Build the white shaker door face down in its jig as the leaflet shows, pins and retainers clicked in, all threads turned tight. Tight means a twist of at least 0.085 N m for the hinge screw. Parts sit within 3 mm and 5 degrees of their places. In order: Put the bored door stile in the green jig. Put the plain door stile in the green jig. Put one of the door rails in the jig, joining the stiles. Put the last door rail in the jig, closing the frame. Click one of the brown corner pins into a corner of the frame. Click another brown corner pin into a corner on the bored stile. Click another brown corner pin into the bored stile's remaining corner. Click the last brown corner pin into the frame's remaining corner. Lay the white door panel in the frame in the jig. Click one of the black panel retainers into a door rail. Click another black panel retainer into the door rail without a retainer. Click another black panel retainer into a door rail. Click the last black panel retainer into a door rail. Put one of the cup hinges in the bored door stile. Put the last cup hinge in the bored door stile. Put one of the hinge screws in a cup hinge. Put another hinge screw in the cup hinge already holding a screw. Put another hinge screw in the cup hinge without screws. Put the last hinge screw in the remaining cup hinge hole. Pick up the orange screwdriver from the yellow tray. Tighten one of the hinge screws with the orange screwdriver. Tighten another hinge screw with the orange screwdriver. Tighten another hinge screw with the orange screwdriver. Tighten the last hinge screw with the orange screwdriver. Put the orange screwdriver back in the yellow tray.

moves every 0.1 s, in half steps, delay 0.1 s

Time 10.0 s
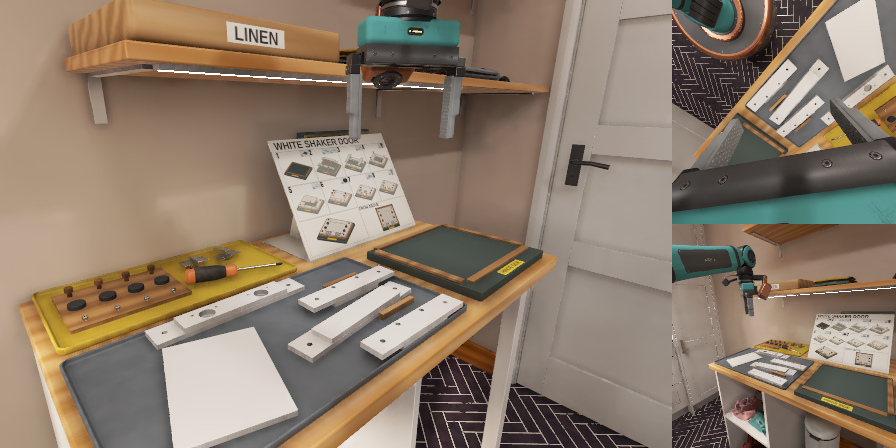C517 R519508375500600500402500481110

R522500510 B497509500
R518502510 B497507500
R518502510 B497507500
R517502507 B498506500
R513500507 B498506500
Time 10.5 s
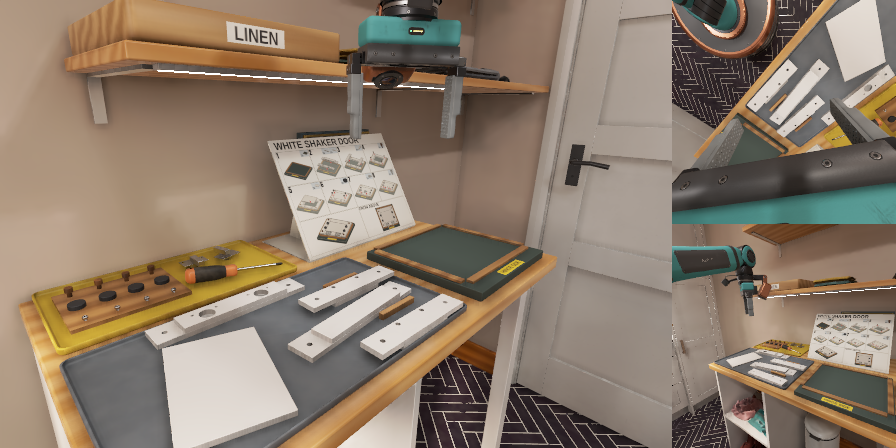C517 R520508375500600500402500481110

R511500504 B499504500
R509500504 B499503500
B499502500
R506502501
hold
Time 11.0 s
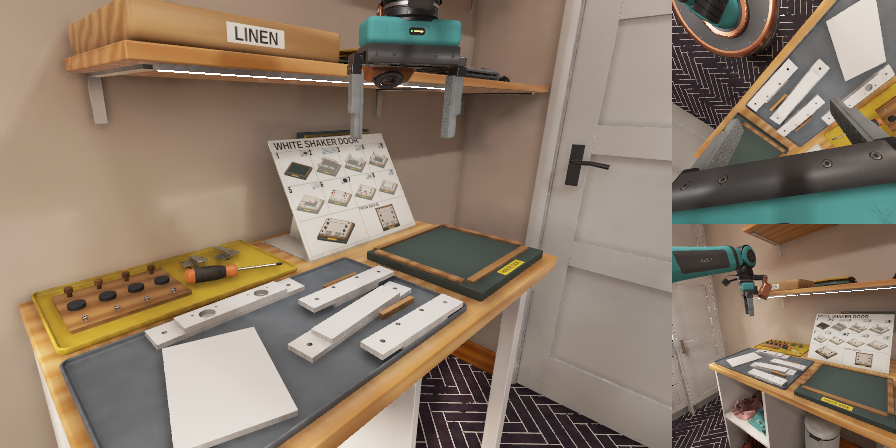C517 R520508375500600500402500481110

hold
hold
hold
R486524499500506500460
R471548501500514500460
R449582502500524500460
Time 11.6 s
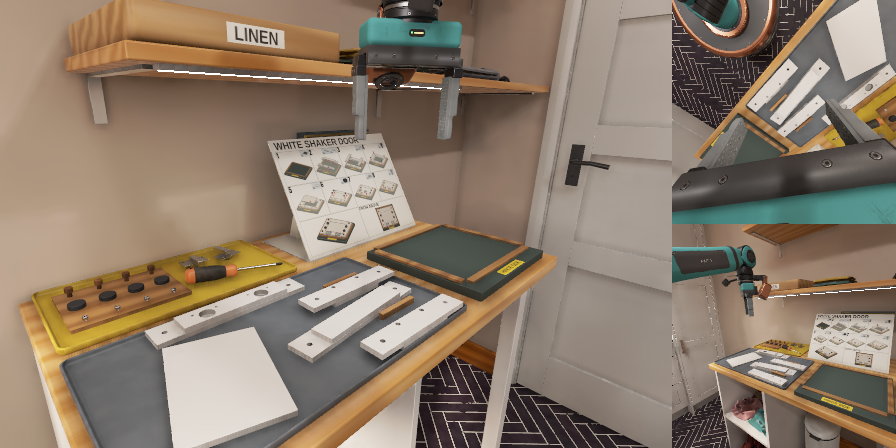C517 R519510375500600500401500483078

R435604503500532500480
R425620502500536500500
R423626503500538500500
R422628503500540500500
R422628503500540502500
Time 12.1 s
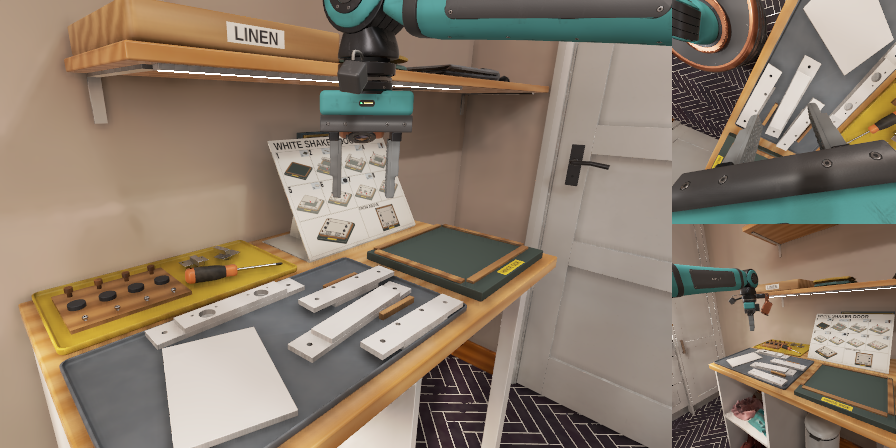C517 R505532376501600500400501506058

R420626503500540502500
R422626503500538502500
R419626504500538500500
R417624507500540500500
R412618519502542501500
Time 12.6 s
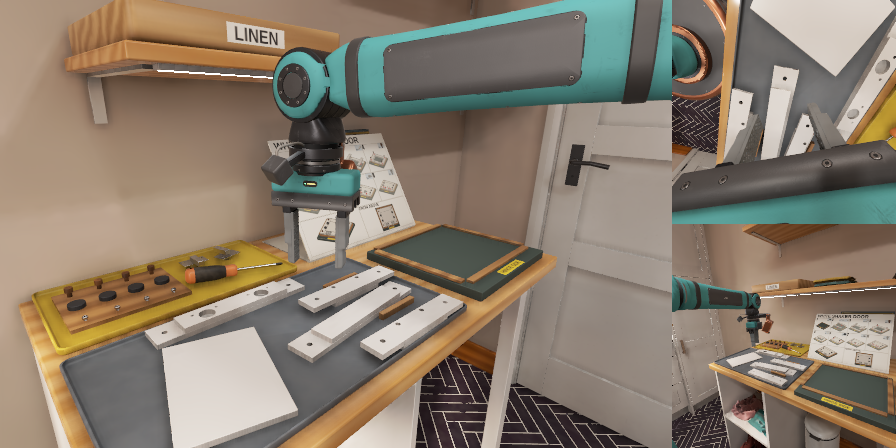C517 R489556377501600499405501532058

R405608532503544501500
R399590550501544502500
R393572564501542502500
R393550580501542502500
R395532588500538500500
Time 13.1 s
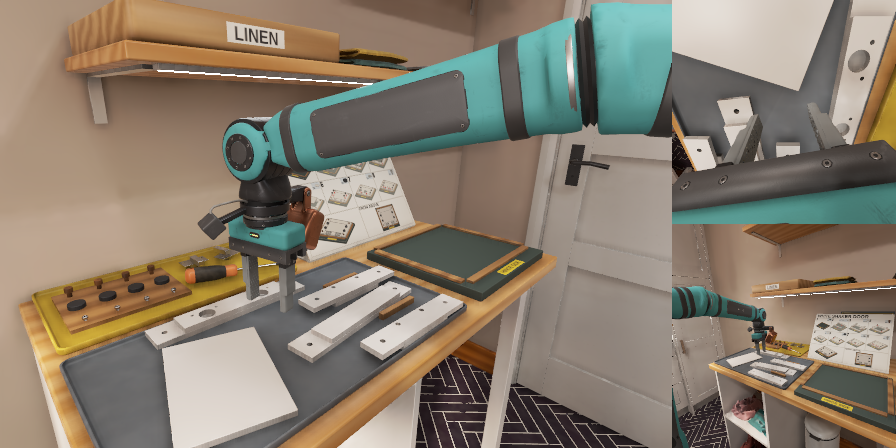C517 R470574387500600500419500558058

R410516584500534500500
R428508570500526500500
R456502544501516502500
R477500522
hold
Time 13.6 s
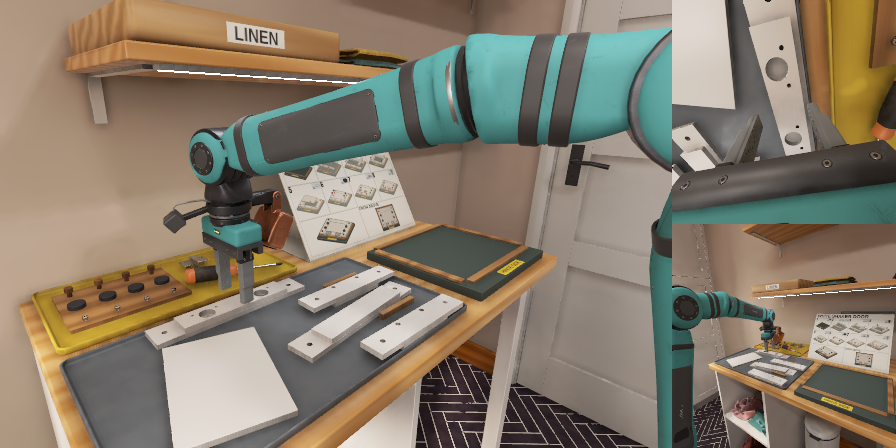C517 R456576399500600500430500571058

hold
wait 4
R506500497
hold
hold
hold
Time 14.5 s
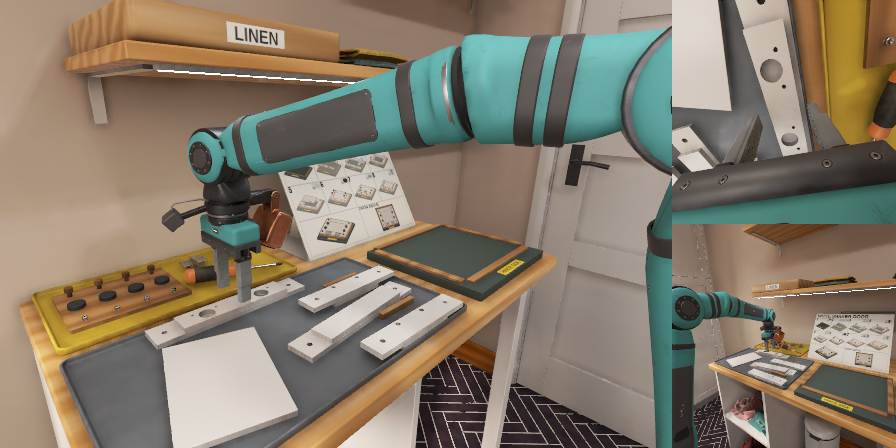C517 R456576400500600500430500571058

R501500499
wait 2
R501510499
R501522499
R501530499
R501532499
R501524499
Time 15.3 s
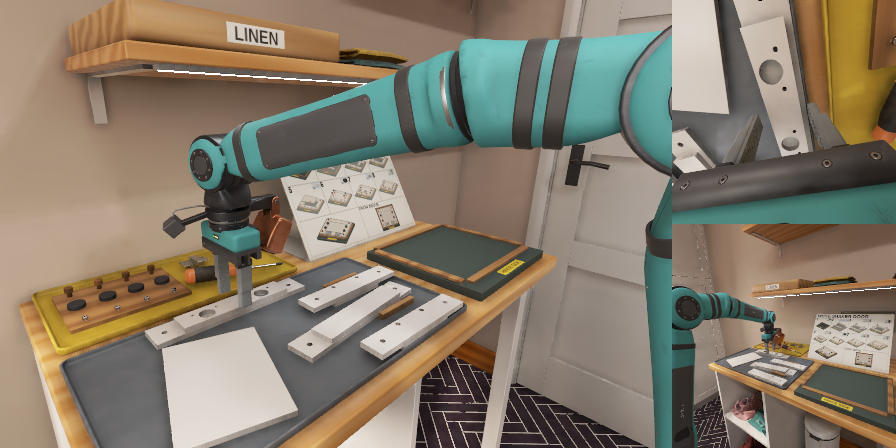C517 R456579400500600500430500571058

hold
hold
hold
R503500497500500500460
R503498497500500500460
